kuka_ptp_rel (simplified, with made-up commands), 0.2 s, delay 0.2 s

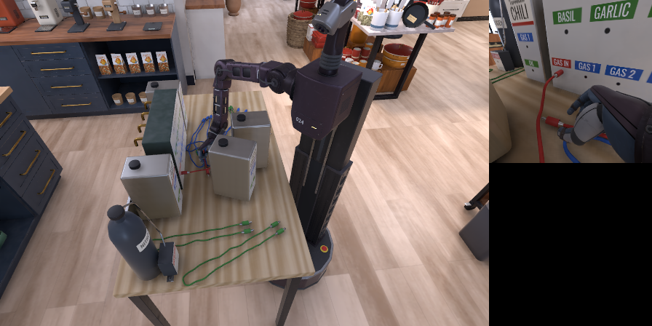R joints 2 83 -76 92 87 38 44, 298 -403 902, 36 55 -76, 86 -51 3, 15, tips 13 20 104, 13 59 105, 6 37 63, -8 34 55, -18 33 51. Torso joints 834. Base. Camera 840 368 1830, -51 -48 -71, -69 73 0

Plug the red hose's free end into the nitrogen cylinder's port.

PTP_REL {A1 0.74, A2 -1.10, A3 0.48, A4 -0.62, A5 -0.35, A6 -1.28, A7 -0.33}
GRIP(15.8)
